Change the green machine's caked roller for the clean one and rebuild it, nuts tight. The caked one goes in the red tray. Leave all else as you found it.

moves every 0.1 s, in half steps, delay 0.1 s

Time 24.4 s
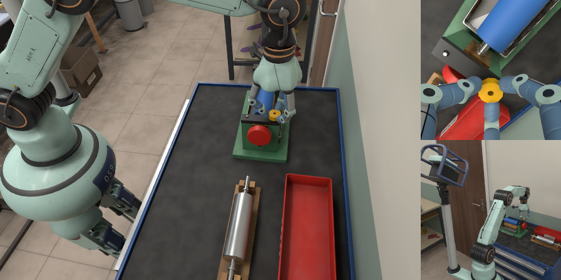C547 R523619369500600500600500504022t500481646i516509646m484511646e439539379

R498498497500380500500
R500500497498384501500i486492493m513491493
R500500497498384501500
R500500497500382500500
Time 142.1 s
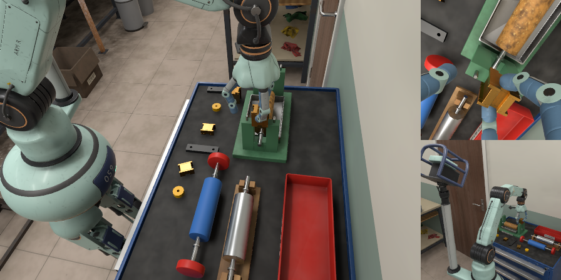C547 R513616372500600500597500476046t500450647i519509647m481509647e430531380

R500478500
hold
hold
hold
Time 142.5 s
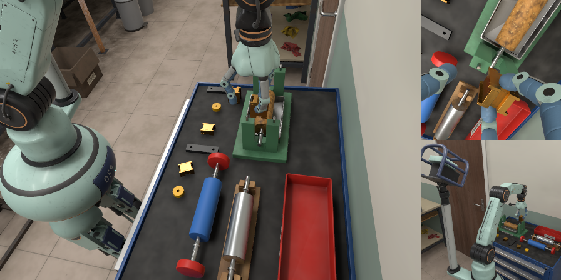C547 R513611372500600500597500476046t500450647i519508647m481508647e429530380

R498488504
R491482511
R478504535
R464534557
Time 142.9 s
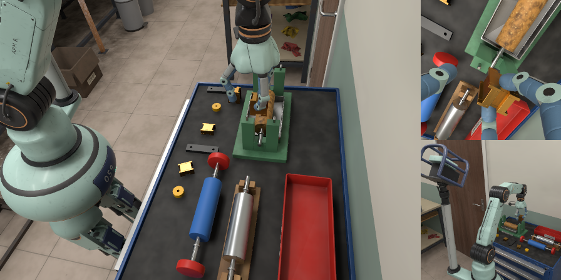C547 R512609373500600500597500476046t500450647i519508647m481508647e428529381

R454556577499500498500
R448564586
R445570588500500497500
R447574584
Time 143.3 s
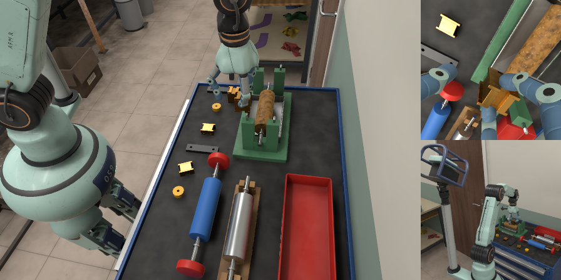C547 R502620388501600499597499476046t500450647i519508647m481508647e422525387

R458578566
R471582545502500499500
R484572523
R496552508
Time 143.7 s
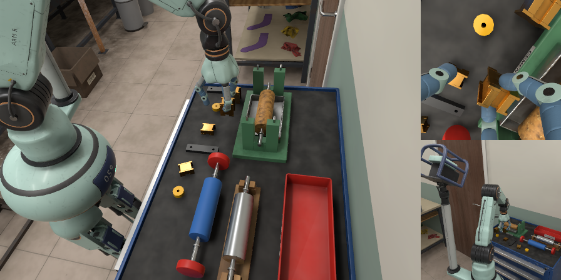C547 R493638403502600499597498476045t500450647i519508647m481508647e422526392

R502528499
R500514497
hold
Ri496502499m504502499
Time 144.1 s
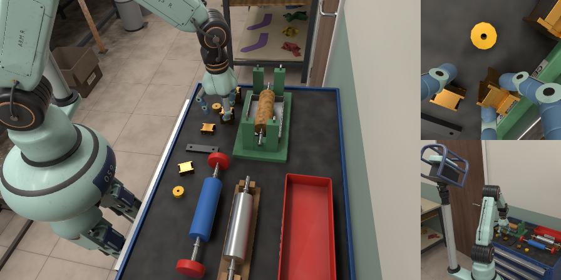C547 R493646404502600500597498476045t500450647i519508647m481508647e426528393

Ri494504499m506503499
Ri491505498m508504498
R500502500i494500498m508503498
Ri497499499m503500499
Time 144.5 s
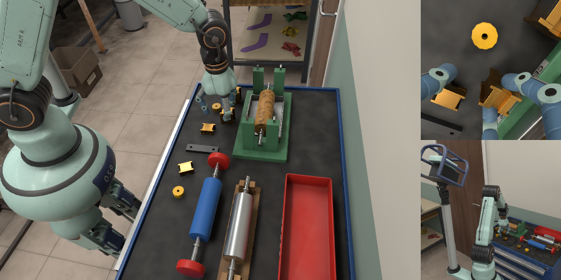C547 R493646404502600500597498476048t500450647i520511648m480511648e426528393

R501500502t500499500i501498500m499498500
R501498502t500496500i503500500m497499500
R500494500t500494500i504501500m496501500
R500482500t500491500i519512498m481512498
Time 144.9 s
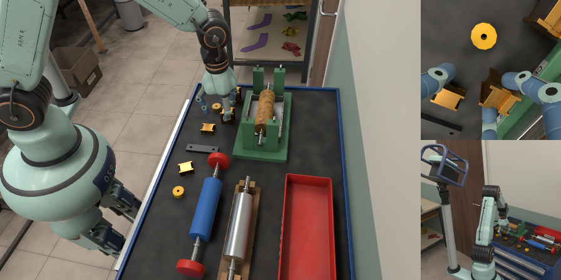C547 R493645404502600500597498476053t500447647i523510648m478511648e426528393

R504472499t500496500i519513499m481513499
R531462493t500502500i514511499m485510499
R562454483t500507500
R587450478500500503500t500509500m498502500
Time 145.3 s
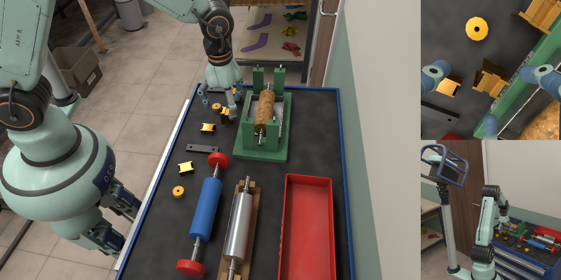C547 R499637402502600500597498476081t500446647i540522647m460522647e426528392

R599448474500500503500t500508500m500501500
R595452475
R583458478501500502500t500503500
R556474485
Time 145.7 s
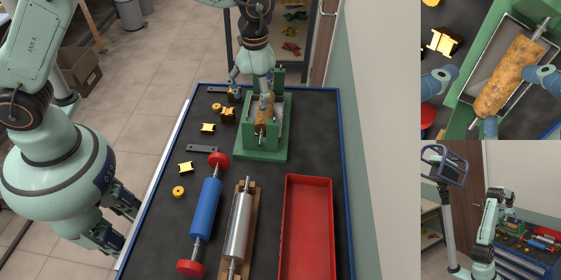C547 R519626397500600500597500476077t500453647i540523647m460523647e438538390

R531490493
R513498498
hold
hold
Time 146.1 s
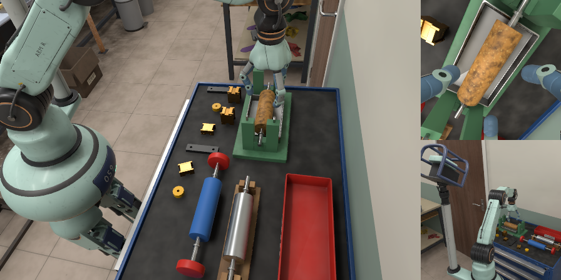C547 R524625396500600500597500476077t500454647i540523647m460523647e441541390

R502518499
R502538499
R499564498
R499578498
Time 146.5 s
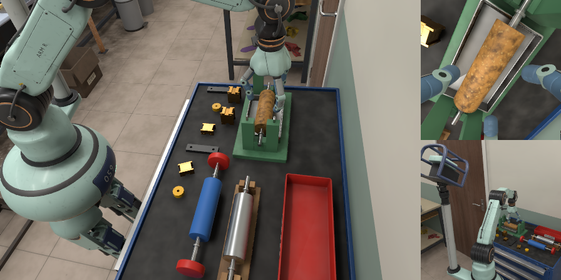C547 R524631396500600500597500476077t500454647i540523647m460523647e442542390

R500568500
R500546500
R498522501
hold
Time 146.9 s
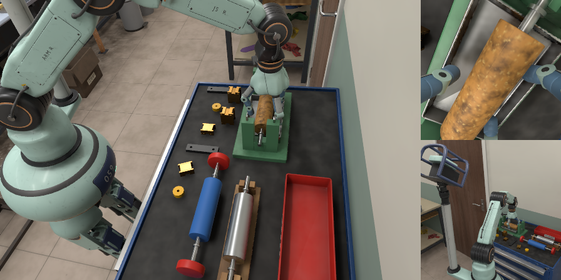C547 R524644396500600500597500476077t500454647i540523647m460523647e445546390

R500500500
hold
Rt500510500i491495500m509495500
Rt500524500i485491501m515491501
Rt500524500i485491501m515491501
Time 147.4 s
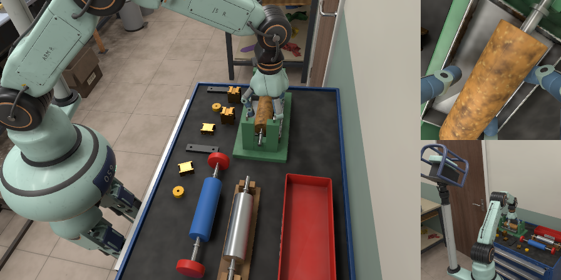C547 R524644396500600500597500476068t500459647i537521647m463521647e445546390

Rt500518499i485491500m515491500
Rt500526495i485490498m515490498
Rt500528493i485488497m515487497
Ri488486497m511486497
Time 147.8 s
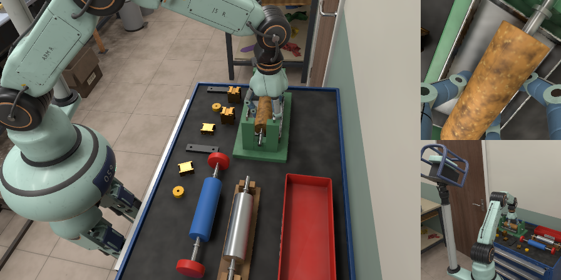C547 R523644396500600500597500476041t500471650i522517649m478517649e445546390

Ri495486498m504487498
Ri498487499m501487499
Ri500487499m500487499
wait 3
R504484499
R504468499
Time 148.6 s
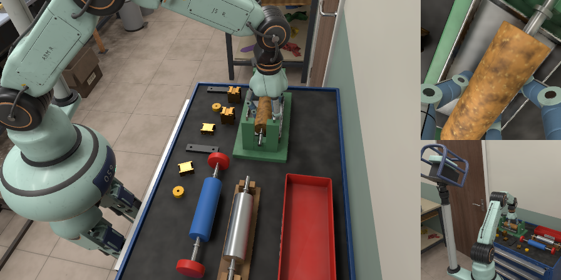C547 R523644396500600500597500476039t500471651i520517650m479517650e445546390

R503446498
R499428498
R498414501
R498416501
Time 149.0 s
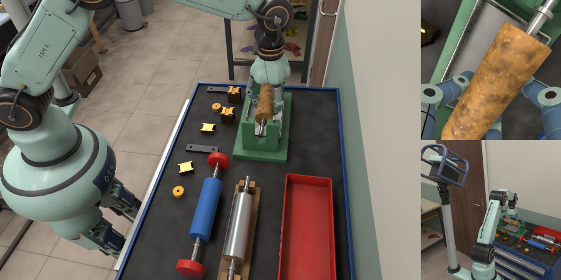C547 R524630396500600500597500476039t500472651i520517650m479517650e441541390

R500438500498498501500
R500456500
R500478500
hold
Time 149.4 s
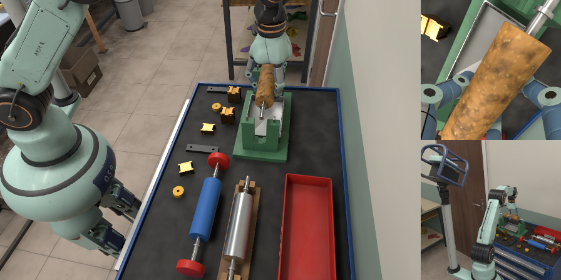C547 R524620396500600500597500477039t500472651i520517650m479517650e440540390

hold
R499482498
R501466492
R504458461500500497500
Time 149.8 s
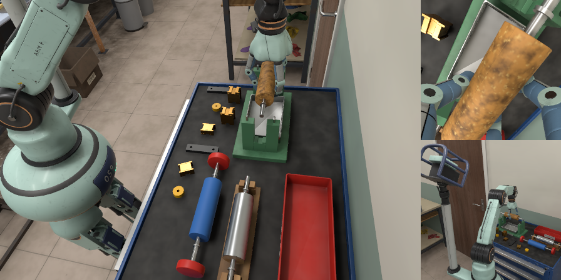C547 R524617395500600500597500477039t500472651i520517650m479517650e439539390

R509464425
R511484394499500496500
R515508375498500494500
R516518366498500494500
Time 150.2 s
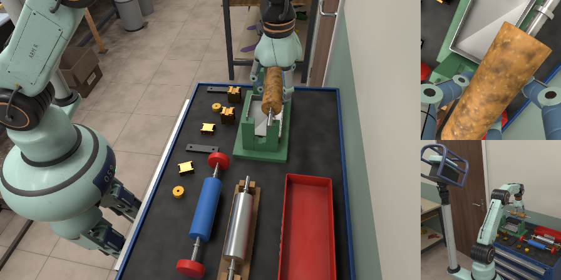C547 R526614377503600499597497477039t500472651i521517650m479517650e439539384

R514518368498500494500
R516518369498500494500
R514516368498498494500
R514518368497498495500
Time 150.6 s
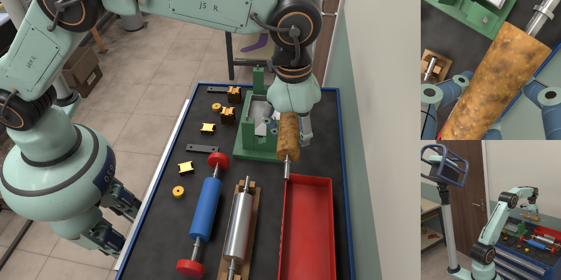C547 R530619348507600499597493477039t500472651i521517650m479517650e442544371

R516518369497500495500
R516520369498500494500
R515526375498500494500
R510548400498500494500
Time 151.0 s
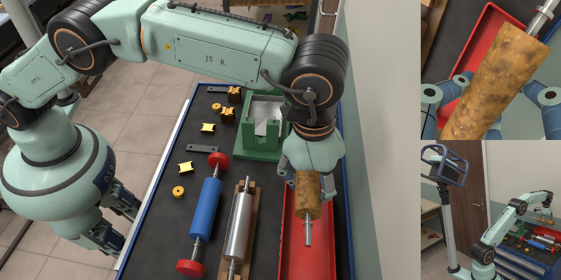C547 R534624316511599498597489478039t500472651i521517650m479517650e448560353

R508566431
R503556466498500497500
R500538490
R498514501
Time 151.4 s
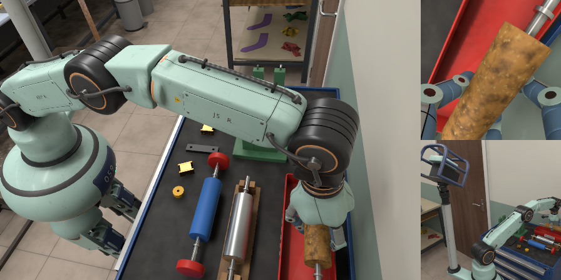C547 R535636306513599497597487479039t500472651i520517650m479517650e450569348

R500502503
hold
hold
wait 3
R497494502
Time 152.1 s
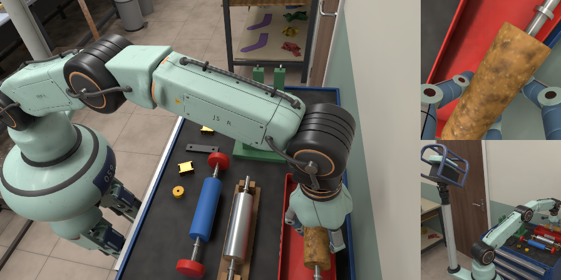C547 R535638306514599497597486478039t500472651i521517650m479517650e450569348

hold
hold
hold
R498512501500502500500
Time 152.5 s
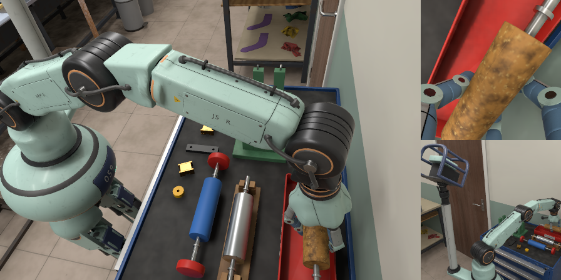C547 R535638307514599497597486478039t500472651i521517650m479517650e450568348

R500530503500504500500
R500544503
R498546501
R498532501
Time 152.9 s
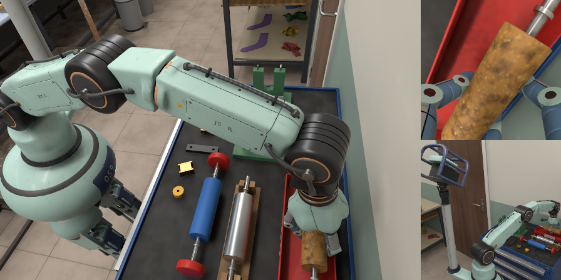C547 R535645307513599497596486477039t500472651i521517650m479517650e451570348

R498516501
hold
hold
R500502500t500513496i498495499m502495499
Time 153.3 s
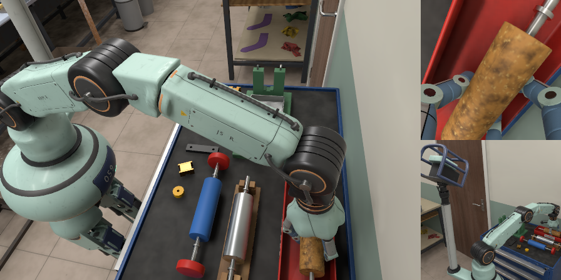C547 R535649307513599497596486477039t500472651i520517650m479517650e451571348

R502502499t500499500i500499500m500499500
Rt500497500i502501500m498501500
R502500499t500495500i504501500m496501500
R503500498t500492498i508502498m492502498
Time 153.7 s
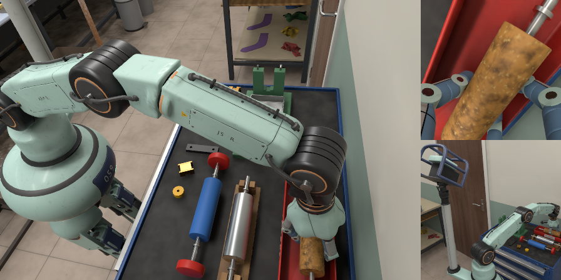C547 R535649307513599497596486477041t500471651i521518650m479519650e451571348

R504498499t500484496i518505496m482506496
Rt500478494i525509494m475509494
R503494500t500482494i524508494m476508494
R502486499t500483495i519509495m481509495
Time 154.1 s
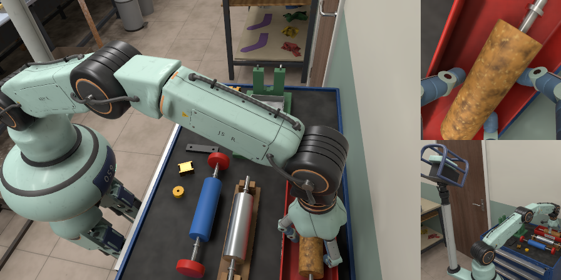C547 R536648307514599497596486477075t500456645i541520645m459521645e451572348

R499476498i512508497m488508497
R493450500t500495501i501504501m499504501
R482430505501500502500t500515501i478492500m522491500
R446438514502502506500t500536496i457478491m544477491
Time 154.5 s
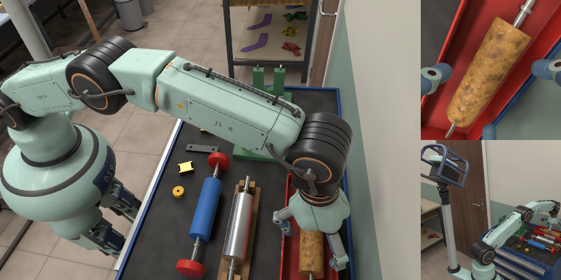C547 R534638307513599497596487477088t500450644i546525644m454525644e449566348

R412462521502502510500t500546485i446470475m554470475
R391480523504502512500t500491503i508505504m492505504
R388498525505502514500t500475507i526515510
R398508523502502513500
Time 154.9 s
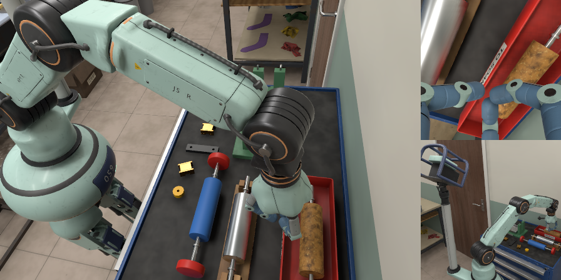C547 R512633312505600499597495475044t500465645i524513644m476513644e437545353

R418512519502500510500
R452518512503500508500
R481522504
R496518501i501501500
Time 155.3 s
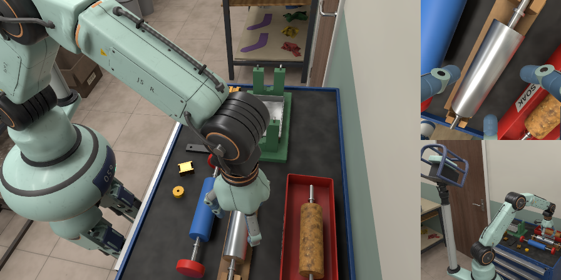C547 R500637315500600500597500475075t500454647i539522647m460522647e432539355

hold
hold
hold
hold
R502500499
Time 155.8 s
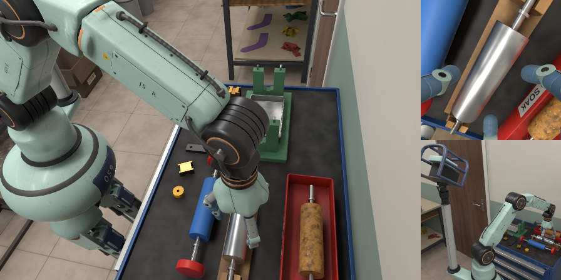C547 R500638315500600500597500475076t500454646i540523647m460522647e432540354

R503500498
R502502499
hold
hold
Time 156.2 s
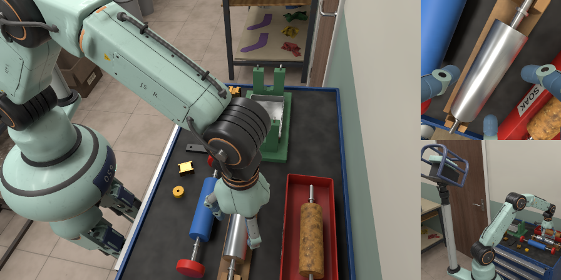C547 R500638315500600500597500475076t500454646i540523647m460522647e432540354

hold
R500508500
R500520500500498500500
R499534498500496500500
R499542498
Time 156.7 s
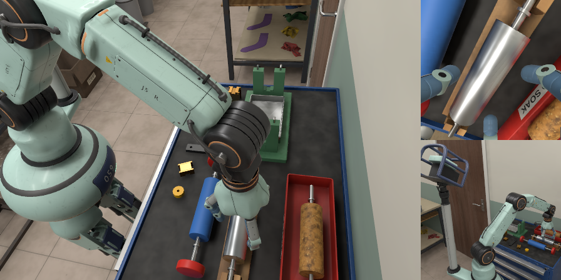C547 R500641315500600500597500476076t500454646i540523647m460522647e434541354

R500538500500498500500
R500526500
R500512500
hold
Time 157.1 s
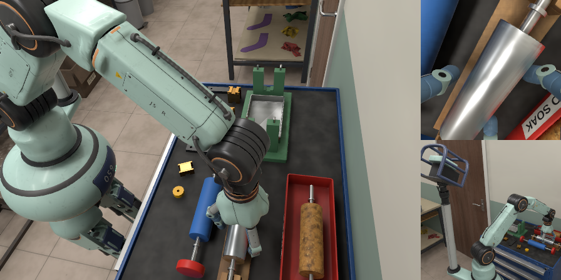C547 R500648314500600500597500477076t500454646i540523647m460522647e435544353

hold
Rt500510500i491495500m509495499
Rt500523501i485492502m516491501
Rt500523501i485492502
Rt500520499i485491500m515492500
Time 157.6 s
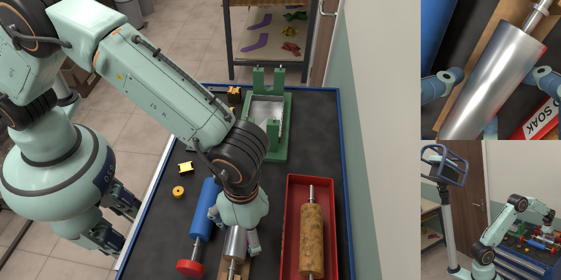C547 R500648314500600500597500477054t500466648i531518648m469518648e435544353

Rt500526495i484489497m516490498
Rt500528493i485486496m515486497
Ri490486497m510486497
R500498500t500524492i495485497m505485497
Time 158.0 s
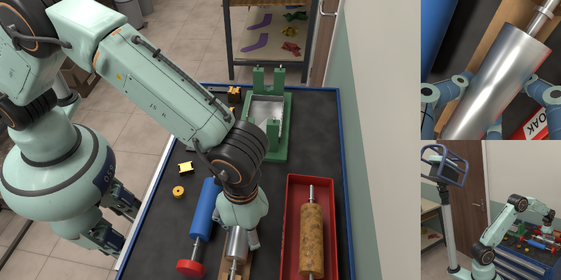C547 R500648314500600500597500477040t500472651i521519649m479519649e435544353

Ri497485498m502486498
Ri499486498m500486498
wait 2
R500490500
R500480500
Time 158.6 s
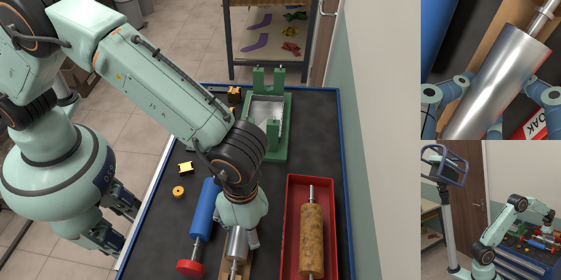C547 R500648315500600500597500477041t500472651i522519650m478519650e435543353

R500470500
R500470500
R500476500
hold
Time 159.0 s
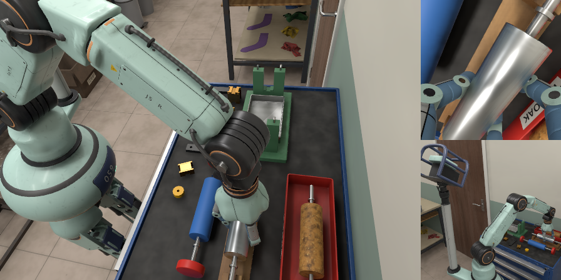C547 R500643314500600500597500477041t500472651i522519650m478519650e434542353

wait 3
R498496501
hold
R498496501
hold
hold
R498480501
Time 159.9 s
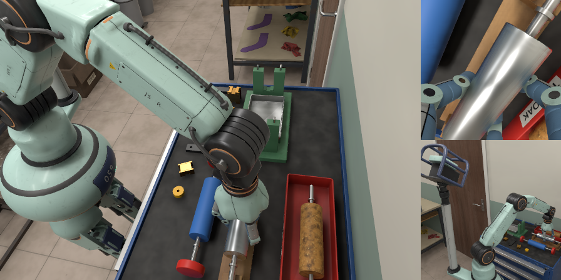C547 R500642315500600500597500477041t500472651i522519650m478519650e433541354

R500460503
R504430517
R511410536
R521412571
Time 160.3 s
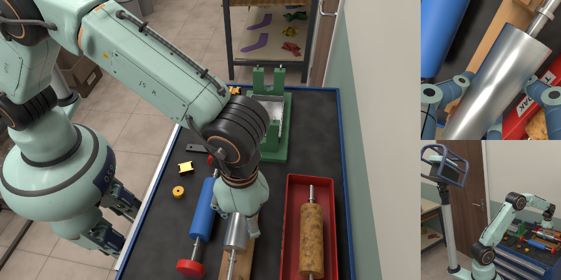C547 R500635316500600500597500477042t500472651i522519650m478519650e431538355

R527434604
R534456625
R536472631
R537478633
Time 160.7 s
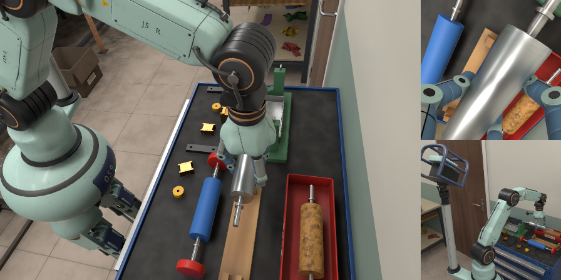C547 R506620336500600500597500477042t500472651i522519650m478519650e429533366

R535480630
R536478631
R536478631
R536480634
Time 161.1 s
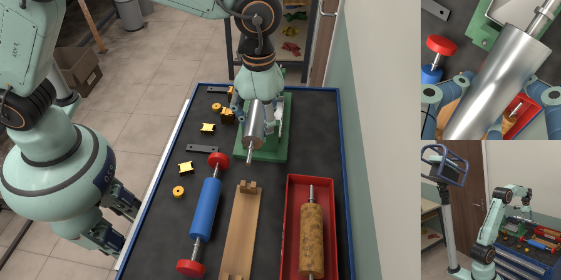C547 R515616368500600500597500477042t500472651i522519650m478519650e432533380

R535488630
R528520602
R520552569
R510554535
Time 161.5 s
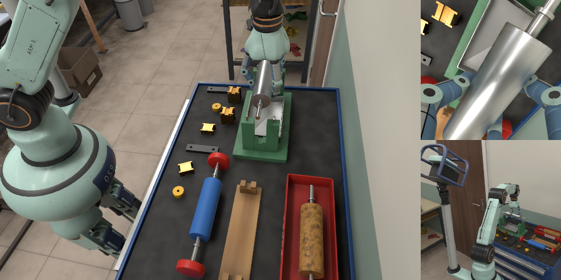C547 R522618394500600500597500477042t500472651i522519650m478519650e438538390

R501538509
R498518497
hold
hold
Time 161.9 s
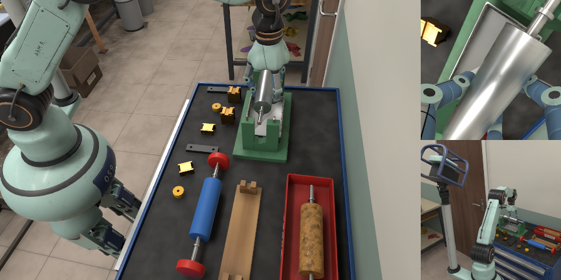C547 R523626396500600500597500477042t500472651i522519650m478519650e440540390

hold
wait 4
R499504498
R499518498
R499536498
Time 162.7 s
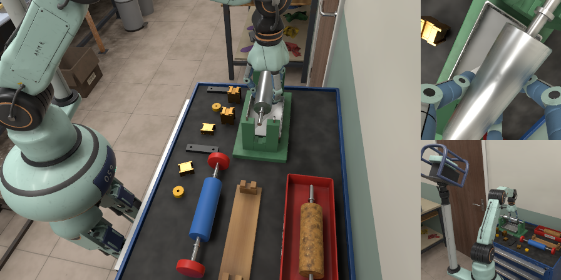C547 R523626396500600500597500477042t500472651i522519650m478519650e440540390

R500550500
R500556500
R498550501
R497538500
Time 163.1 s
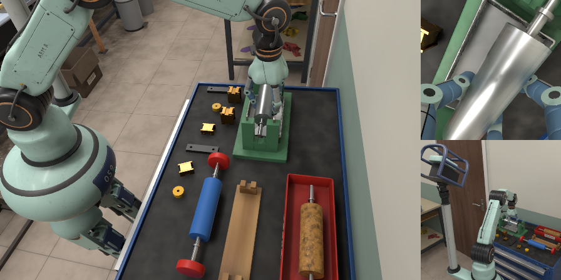C547 R523637396500600500597500477042t500472651i522519650m478519650e443543390

R500520500
R500508500
R497504500
R497502500
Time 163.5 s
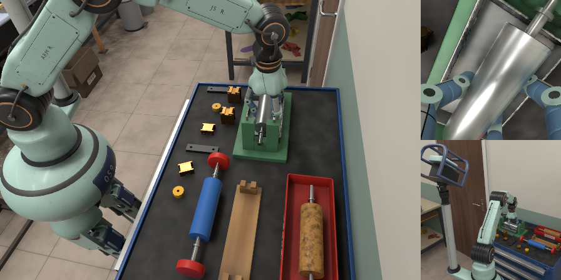C547 R523643396500600500597500477042t500472651i522519650m478519650e444545390

hold
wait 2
R501494502
R501496502
hold
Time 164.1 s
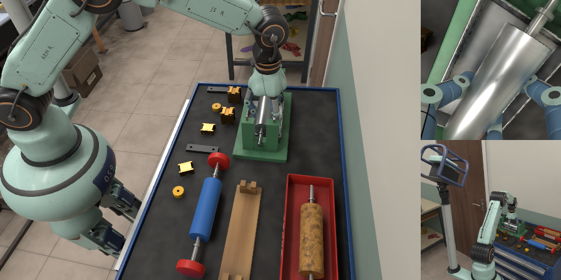C547 R523644396500600500597500477042t500472651i522519650m478519650e445545390

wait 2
R499500498t500512496i498495499m502495499
R500498500t500499500i499500500m501500500
Rt500498500i502501500m498501500
R502498499t500496500i504501500m496501500
R502498499t500492497i509501498m491501498
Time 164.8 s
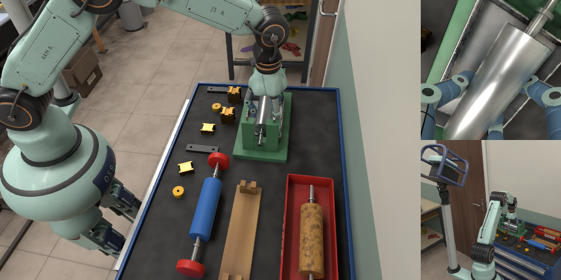C547 R523644396500600500597500477045t500469651i523521650m478521650e445545390

R502498499t500484495i518505496m482505496
R503496500t500481495i519505497m481505497
R504494499t500489497i513504498m487503498
R502486499t500497500i504500500m495500500
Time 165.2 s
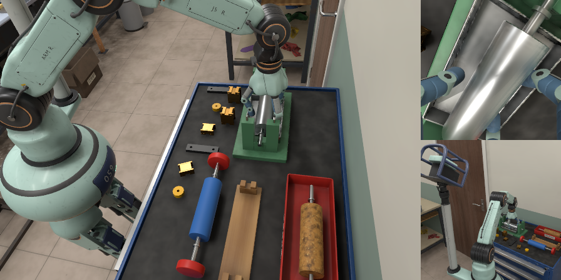C547 R523643396500600500597500477072t500455647i537524647m464524647e445545390

R500472500m500499500
R498448501i499498500m501499500
R496434501t500501500
R497454500
